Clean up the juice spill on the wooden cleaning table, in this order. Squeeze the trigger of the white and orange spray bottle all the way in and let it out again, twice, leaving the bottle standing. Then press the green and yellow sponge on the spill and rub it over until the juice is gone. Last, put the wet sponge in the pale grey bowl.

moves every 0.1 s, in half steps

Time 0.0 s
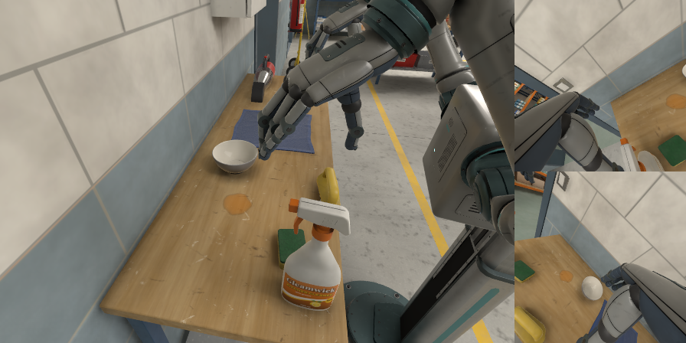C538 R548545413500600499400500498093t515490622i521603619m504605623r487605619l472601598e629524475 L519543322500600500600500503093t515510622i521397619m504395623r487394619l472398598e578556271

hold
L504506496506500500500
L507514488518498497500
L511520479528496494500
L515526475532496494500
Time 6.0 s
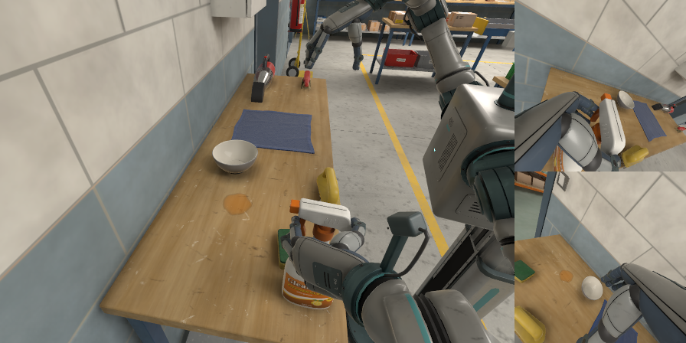C538 R548545413500600499400500498093t515490622i521603619m504605623r487605619l472601598e629524475 L529579318534536587592469476078t516498623i524405622m505405623r488412619l472411604e606606266

L492500502502502508500t499503500i499497500m500499500r500495500l499495498
L494498502500502506500t499509499i499492497m499494500r500487500l500494497
L496498502500502504500t500513498i498491497m499491500r500485500l501494497
L496498500502502504500i498494498m499491500l500494497
Lt500503500i499499499m499496500l500494497
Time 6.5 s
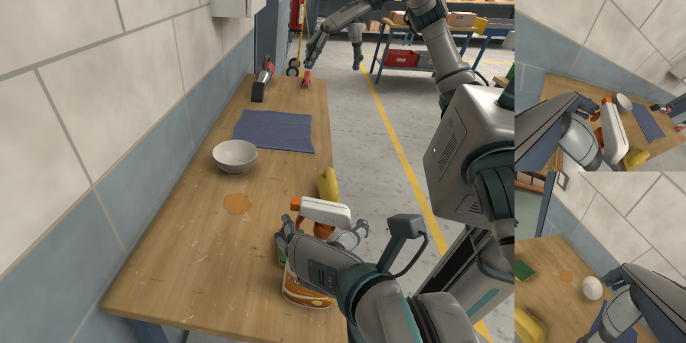C538 R548545413500600499400500498093t515490622i521603619m504605623r487605619l472601598e629524475 L528579318534536587593474474093t515513621i521395619m504393623r487395620l472402600e605607267

Lt500498501
Lt500497501i500501500m500502500
Ll500499499
Lt500499500m500501500
hold
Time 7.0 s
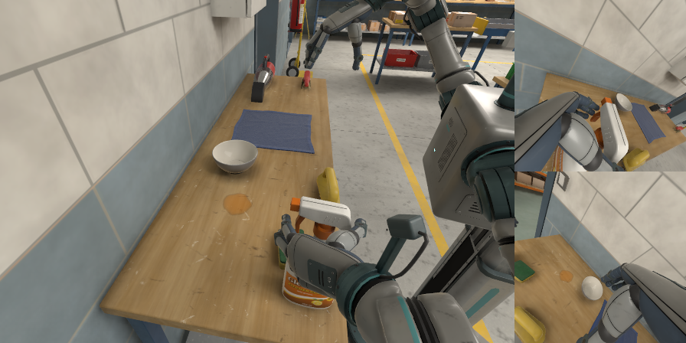C538 R548545413500600499400500498093t515490622i521603619m504605623r487605619l472601598e629524475 L528579318534536587593474474093t515510622i521397619m504395623r487395619l472399599e605607267

hold
hold
hold
hold
Lt500499500i500501501m500502500l500501500
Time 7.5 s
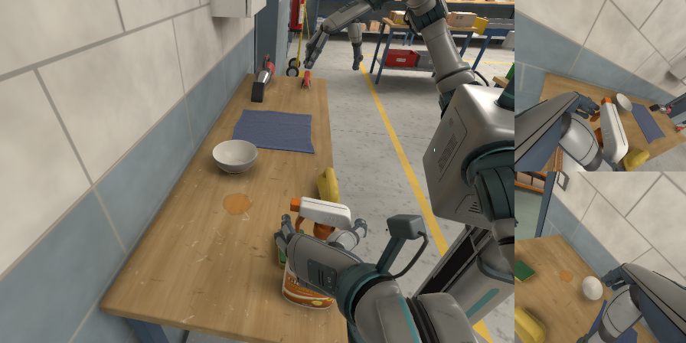C538 R548545413500600499400500498093t515490622i521603619m504605623r487605619l472601598e629524475 L528579318534536587593474474093t515510622i521397619m504395623r487395619l472399599e605607267

L504500504500496500500t500488500i500510503m500513500r500512500l500508504
L506500506t500488500
L504500506500498500500t500489500m500512500r500510499
Lt500503500i500509502m500499500r500510499l500506502
L502502500498498498500t500486501i499517502m500505501l500507503
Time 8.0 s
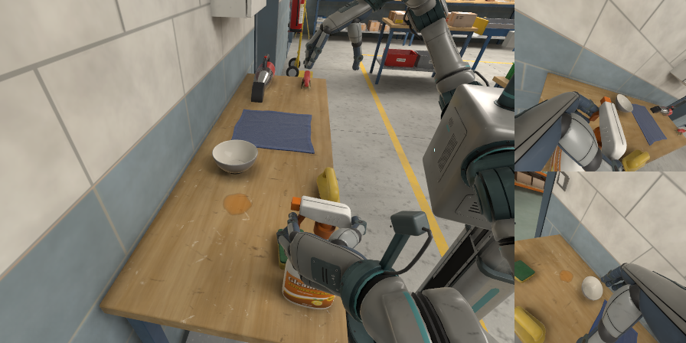C538 R548545413500600499400500498093t515490622i521603619m504605623r487605619l472601598e629524475 L528579319532536588594474476084t515504622i522407622m504403623r487411619l472409603e606608267

L502502500498498496500t501468498i499523501m500510500r500505500
L506504500500500494500t503454494i498527500m500512500
L506504498500500494500r500501500
L506504498498498494500t502457492i499530498m501509499r500504500l500503501
L504504498498498494500t501460492i499531498
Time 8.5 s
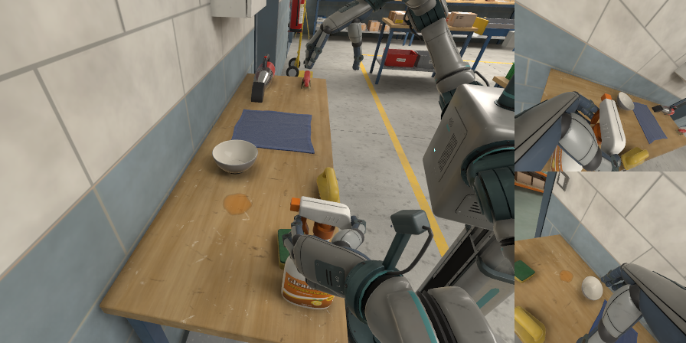C538 R548545413500600499400500498093t515490622i521603619m504605623r487605619l472601598e629524475 L529579318533536588593469478070t516496623i522410622m504411623r487416619l472415605e607607267

L506506500498498494500
L506508500498500494500
hold
hold
Lt503461492i497529498m499507500
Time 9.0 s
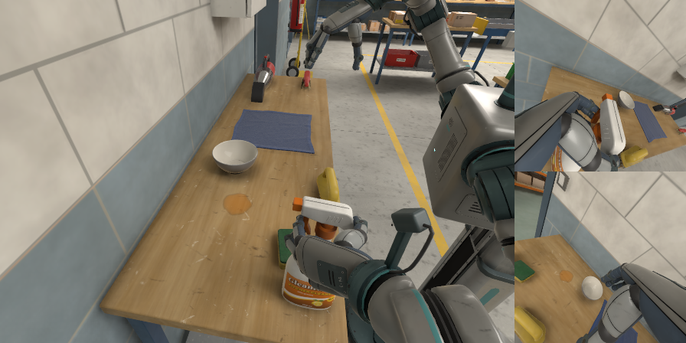C538 R548545413500600499400500498093t515490622i521603619m504605623r487605619l472601598e629524475 L530579318533535588592467479070t515496623i523410622m505411623r487418619l472416606e608606266

Lt503463493i497528499
R498504496 Lt502472496i497521500m499505500
R493520478 L498506500500500500500t500491500i499507501m500502500
R486540457 L494504502500502504500t500501500i500499500m500499500r500499500l500499500e496510504
R479558439 L492502502502502508500t499503500i500498500m501497500r500496500l500497499e492512506
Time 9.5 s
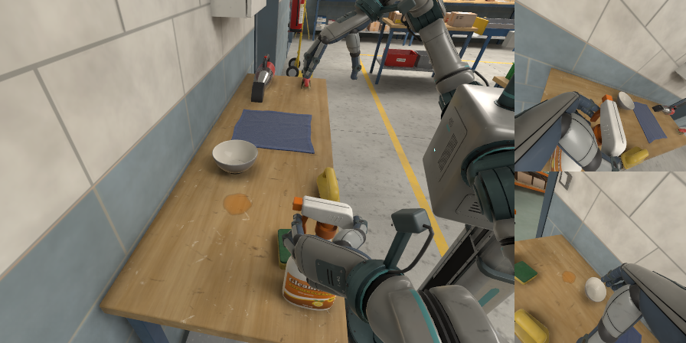C538 R546551407500600499400500498093t515490622i521603619m504605623r487605619l472601598e626524474 L529579318533536587593470478079t515500623i524406622m505405623r487417619l472415606e607607267

R476568431 L492500502502502508500t500503500i499497500m500498500r500494500l500495498e494508504
R476572429 L494500502500502506500t499512498i498489496m499491500r500480500l499485494e494504502
R478572427500502500500 L496500502500502504500t499513498i497488496m498490500r500480500l500487494
R476572429 L498498502t500508499i498492497l500490495
R476570429 L500498498500498500500t500501500i499499500m500498500
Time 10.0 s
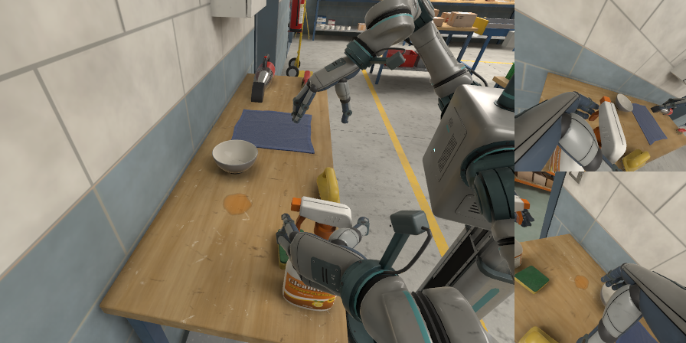C538 R539570388501600500400501499093t515490622i521603619m504605623r487605619l472601598e612525464 L528579319532537587594474476093t515513621i521394618m504393623r487395619l472400599e606608267

R476572429500500502500 L500498492500490500500t500497501i500502501m500501500
R478572429 L501498484500482500500i500502501m500502500
R478570429 L505494474500476500500
R478570429 L508490465500472500500t500499500
R476570431 L514486459500470500500
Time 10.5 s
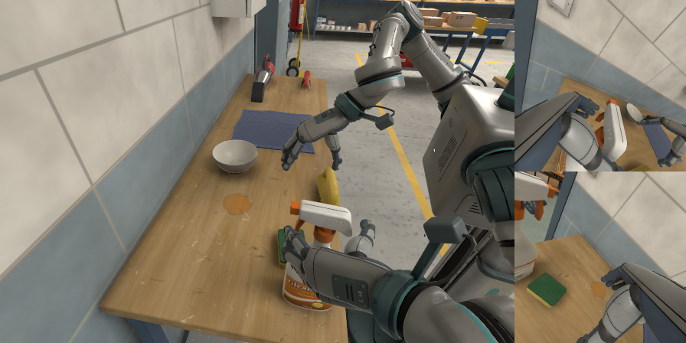C538 R533590368501600500400501499093t515490622i521603619m504605623r487605619l472601598e598529448 L529577312514537592597474496093t515510622i521396619m504395623r487394619l472399599e611611269

R476570431500502502500 L515482455500470500500e527516511
R478570431 L511478449500482500500
R478568433 L505478444
R479560439 L501482442
R481554447 L503482444
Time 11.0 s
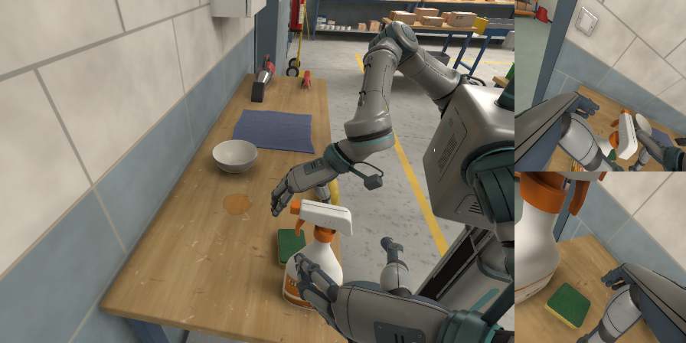C538 R527608350500600501400500500093t515490622i521603619m504605623r487605619l472601598e589538429 L531572298503537593596474507093t515510622i521396619m504395623r487394619l472399599e615610268

R486542457 L504484456
R490530469 L502488468e492494496
R495516484 L501494484e492498498
R498506496 L500498496
hold
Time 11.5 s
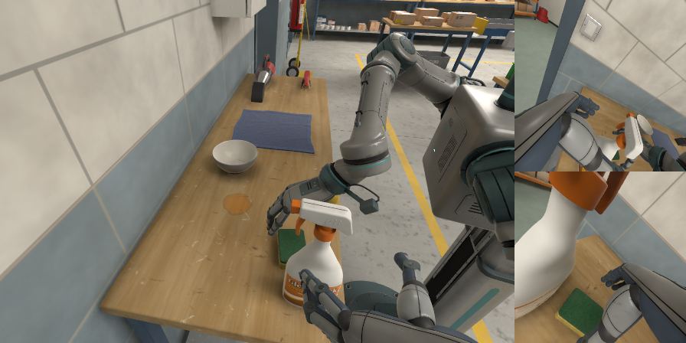C538 R525613345500600500400500500093t515490622i521603619m504605623r487605619l472601598e586544421 L531570292504537593596474506093t515510622i521396619m504395623r487394619l472399598e613608267

hold
hold
hold
hold
R500538496t500506500i500495502m500494500r500494500l500496502
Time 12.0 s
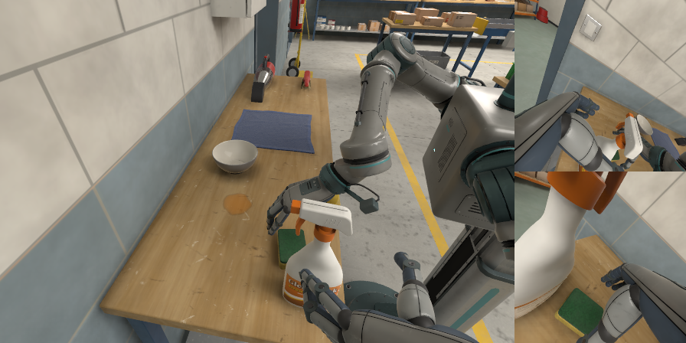C538 R525614345500600500400500500093t515490622i521603619m504605623r487605620l472601599e586543422 L531570292504537593596474506093t515510622i521396619m504395623r487394619l472399598e613608267

R500574494t500512500i500489503m500488500r500488500l500492504e482544493
R502580494t500511500i500489503m500488500r500489500e478556497
R500562496498502500500t500511500i500490502m500488500r500490500l501495503e486542497
R500536500t500511500i500490501m500488500r500489500l501494502e494520496
R500514500500500500500t500505500i500498500m500499500r500494500l500493503e496512498 L502498500
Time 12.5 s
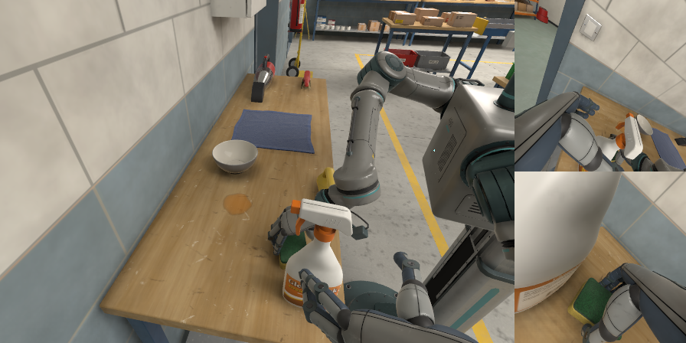C538 R525630344500600500400500501063t515508622i521587623m504586623r488587620l472590604e583554420 L531570292504537593596474506093t515510622i521396619m504395623r487394619l472399598e613608267

R502506500t501516499i500493501m500497500r500495500l500493502e498504500
Rt500500499i500496500m500496500l500497501
Rt500499500r500497500
Rt500499500i500498500
hold
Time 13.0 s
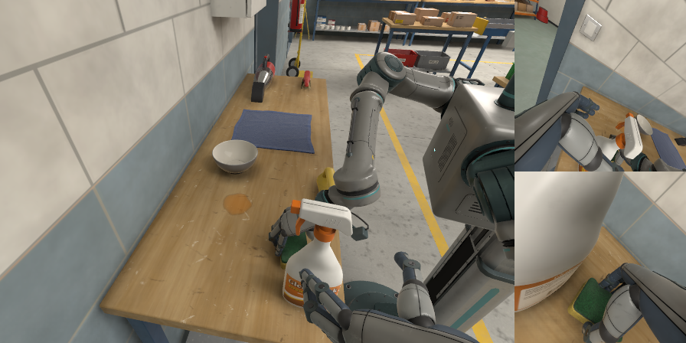C538 R525630344500600500400500501060t515510622i521584623m504584623r488584620l472586605e582554420 L531570292504537593596474506093t515510622i521396619m504395623r487394619l472399598e613607267

Rt500503500
hold
Rt500505500i500502500r500497500l500496501
Rt501520497i500494500m500494499
Rt502532492i499486500m500490498
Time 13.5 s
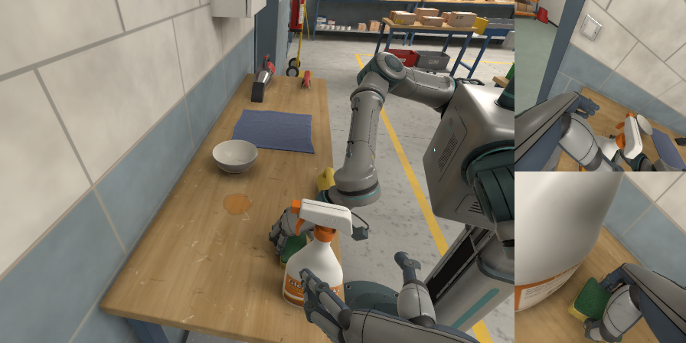C538 R525630344500600500400500501050t516518621i521583623m504582623r487583620l472583606e582554420 L531570292504537593596474506093t515510622i521396619m504395623r487394619l472399598e613607267

Rt502530492i499485500m500490498r500497500
Rt501519495i500489500r500496500l500498501
Rt500508499i500494500m500495500
R498488502t499500500i500499500m500498500r500496500l500498501
R496466504t499500500i500498499m500496500r500493500l501495501
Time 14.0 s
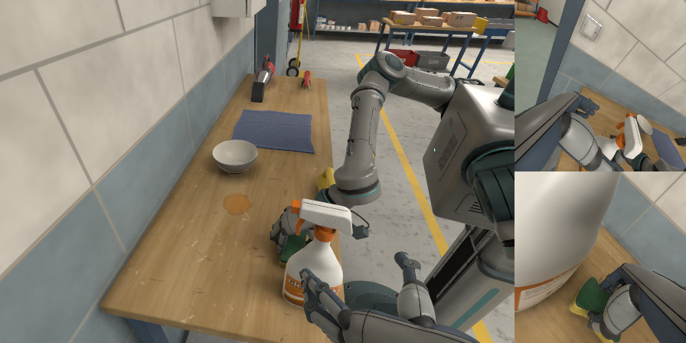C538 R525628344500600500400500501040t516524621i520580624m504579623r487580620l472580607e582554420 L531570292504537593596474506093t515510622i521396619m504395623r487394619l472399598e613607267

R483452517t499501500i500498500
R462450540500500502500t499501500i500499500m500497500
R443464561t499502500m500497500r500496499l500498500
R434484572500500502500t499502500
R430500576500500502500i500499500
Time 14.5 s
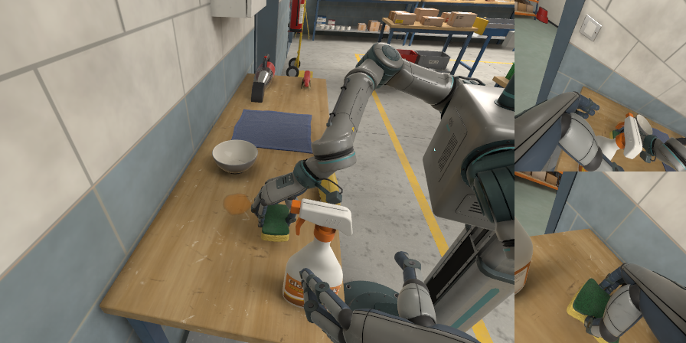C538 R512619358499600500400499501047t516517623i520580623m504578623r487576619l473575607e583550429 L531570292504537593596474506093t515510622i521396619m504395623r487394619l472399598e613607267

R430504576500500504500t499503499
R430502578500500504500m500498500
R432502576500500504500t500504499i501500499
R434504574500500504500
R441508563
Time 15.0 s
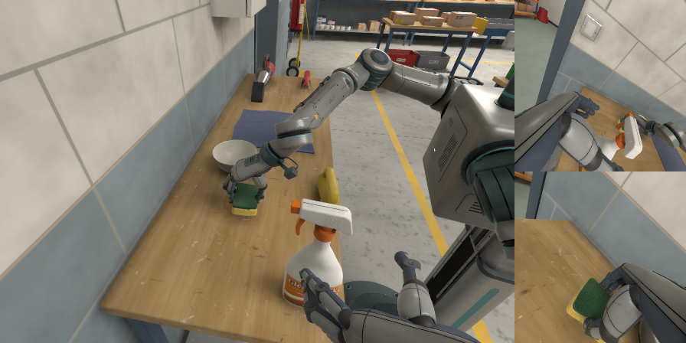C538 R494621378496600500400496501050t516515622i521582623m504578623r487576619l473575607e582556438 L531570292504537593596474506093t515510622i521396619m504395623r487394619l472399598e613607267

R455512549t499504499
R470520532
R483520517
hold
hold
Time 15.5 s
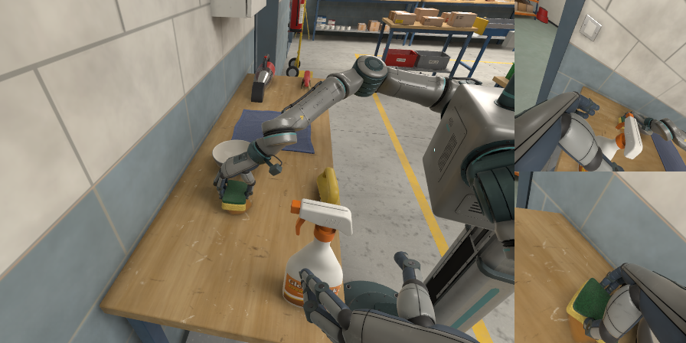C538 R488624385496600500400496501050t516515622i521582622m504578623r487576619l473575607e581561439 L531570292504537593596474506093t515510622i521396619m504395623r487394619l472399598e613607267

hold
R500500500
R500504500
R500516500t499504500
R500530500
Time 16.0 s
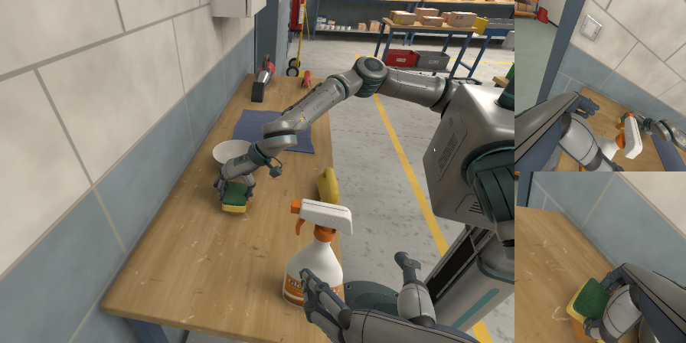C538 R488627385495600500400495501051t516514622i521582622m504578623r487576619l473575607e581561439 L531570292504537593596474506093t515510622i521396619m504395623r487394619l472399598e613607267

R500534500
R498530498
R488518497
R478508495
R466506500
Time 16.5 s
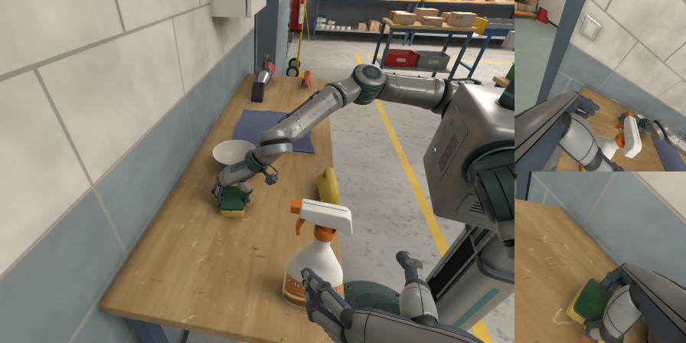C538 R485631384496600500400496501051t516513622i521581622m503577623r487575619l473575607e580565436 L532570292504537593596474506093t515510622i521396619m504395623r487394619l472399598e613607267

R463506510
R487504519
R519504521
R547504517
R562504506e513472555
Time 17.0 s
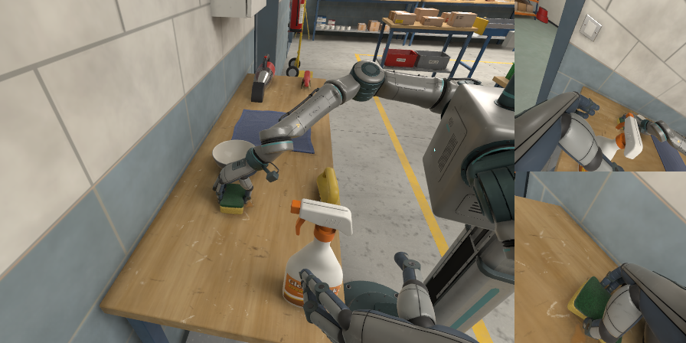C538 R488631388495600500400495501050t517515622i521582622m503578623r487576619l473575607e580564440 L531570292504537593596474506093t515510622i521396619m504395623r487394619l472399598e613607267

R560504495
R549504483
R523504475
R496504472
R467504478
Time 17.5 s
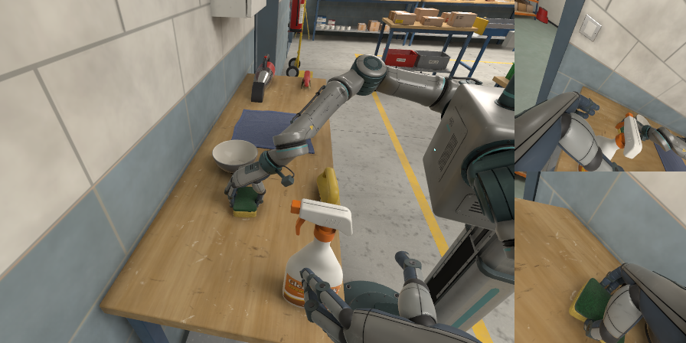C538 R494631383495600500400495501051t515513622i521582622m503578623r487576619l473575607e582561443 L531570292504537593596474506093t515510622i521396619m504395623r487394619l472399599e613607267

R445504485
R436504498
R438504507
R453502519
R475502525
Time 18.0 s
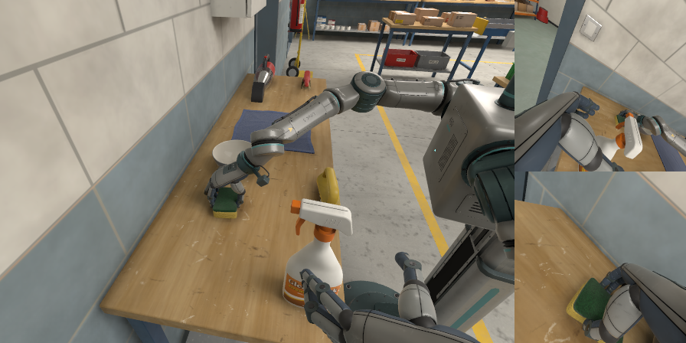C538 R480631384496600500400496501051t516513623i521581622m503577623r487575619l473575607e579569431 L531570292504537593596474506093t515510622i521396619m504395623r487394619l472399598e613607267

R506504528
R531504524
R553504517
R564504506
R562504493
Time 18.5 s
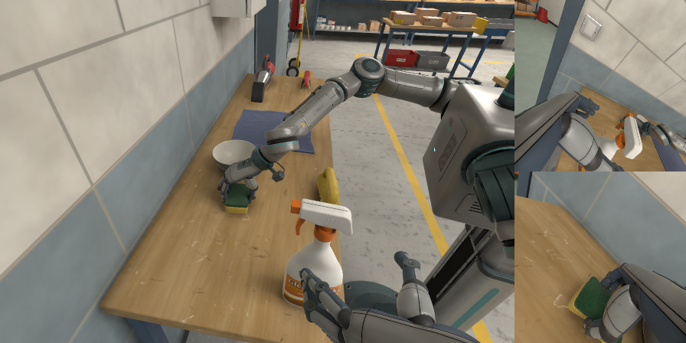C538 R491631387495600500400495501050t516515622i521582622m503578623r487576619l473575607e581563443 L531570292504537593596474506093t515510622i521396619m504395623r487394619l472399598e613607267

R549506483
R523506477
R495504474
R469504476
R453504483
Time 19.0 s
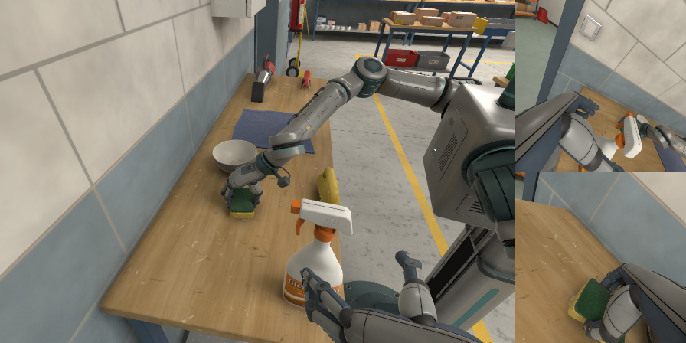C538 R491631382495600500400495501051t515513622i521581622m503577623r487576619l473575607e581562440 L531570292504537593596474506093t515510622i521396619m504395623r487394619l472399598e613607267

R463504490
hold
hold
hold
R496476500
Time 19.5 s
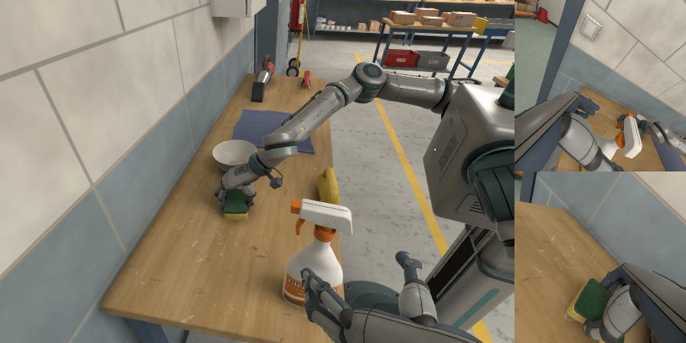C538 R488631381496600500400496501051t515513622i521581622m503577623r487575619l473575607e580564436 L531570292504537593596474506093t515510622i521396619m504395623r487394619l472399598e613607267

R496446502
R497420510
R499410524
R499422552500500498500
R496448578500502496500
